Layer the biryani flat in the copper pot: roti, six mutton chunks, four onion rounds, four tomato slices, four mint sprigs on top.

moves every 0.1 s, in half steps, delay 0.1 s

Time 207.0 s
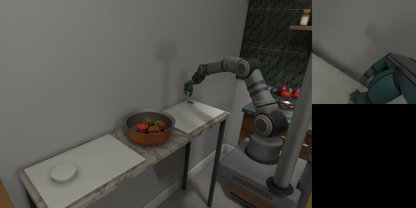C523 R554623589499600501449499586015t513520604i513559605m505537562e605557499

R535472544500538500500
R528478536503530499500
R519486526503520499500
R510492513
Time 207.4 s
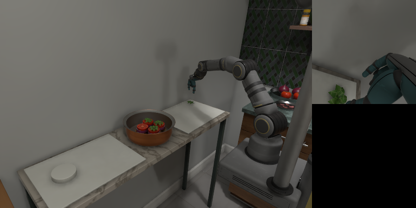C523 R560619596500600501470499595035t512507604i513572605m505537562e602559500

R504496506500504500500
hold
hold
R500502500501494498500
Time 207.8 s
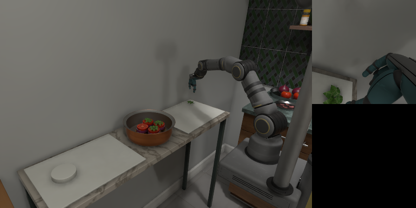C523 R561618597500600501473499596036t512506604i513572605m505537562e601560501

R500504500503486499500
R500506500503478497500
R500508500505472498500
R500510500506466496500
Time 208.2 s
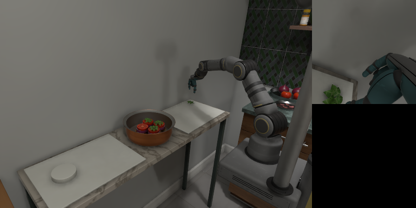C523 R561619597501600503463497593036t512506604i513572605m505537562e602560501

R500510500506462496500
R500510500507458494500
R500512500507458494500
R500512500507458494500
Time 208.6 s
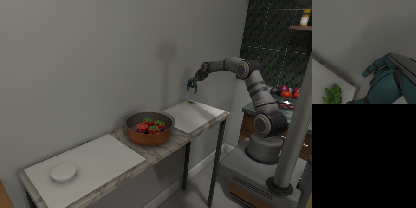C523 R561621597503600508442495581036t512506604i513572605m505537562e607560503

R500512500506458496500
R500510500506458496500
R500512500506458496500
R500510500508458497500
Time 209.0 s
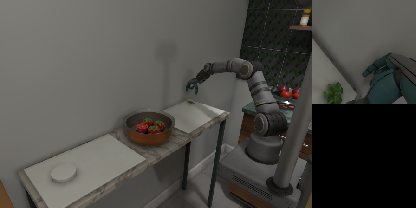C523 R561624597503599513422494563036t512506604i513572605m505537562e613562507

R500512500508458497500
R500510500507456494500
R500512500507456494500
R500512500507458494500
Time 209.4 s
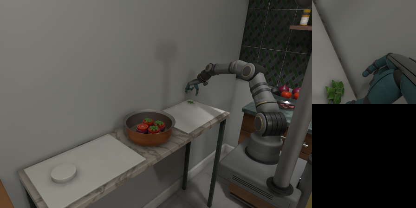C523 R561626598502598518408494539036t512506604i513572605m505537562e617566511

R502512501506458496500
R500512500506458496500
R500512500507458494500
R500514500509460495500
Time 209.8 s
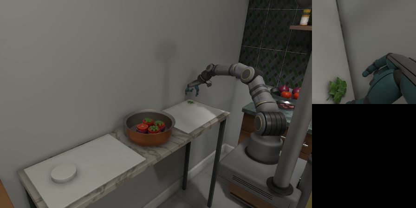C523 R561628598499597522401496512036t512506604i513572605m505537562e619572516

R500520500506462496500
R500538500503474497500
R500554500
R500554500
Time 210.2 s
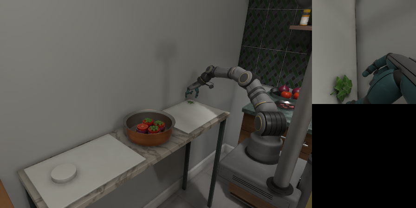C523 R561633598496597525400499491036t512506604i513572605m505537562e618578519

R500540500
R500522500
hold
hold
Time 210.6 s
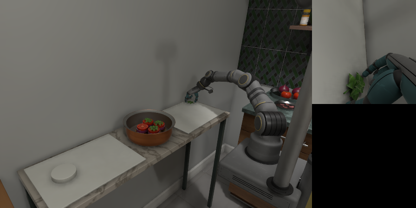C523 R561640598496597525400499491036t512506604i513572605m505537562e619581520

Rt500503500i500497500
Rt500506500i500494500
hold
Rt500505500i500495500
Rt500504500i500495500
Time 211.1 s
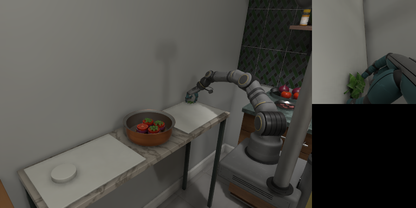C523 R561640598497597525400499491028t513511604i513567605m505537562e619581520

Ri500495500
Rt500502500i500498500
Rt500503500i500497500m500500498
Rt500505500i500496500m500500497
hold
Ri501495499m500500497
